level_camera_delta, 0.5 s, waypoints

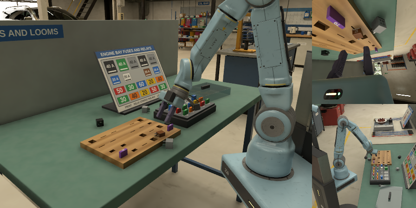R 41 340 827, -43 86 -28, 55 1 -84, 42. Base. Camera 429, 0 33 95, 100 0 0

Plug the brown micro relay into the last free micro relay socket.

R499515499499494502500 B500500500
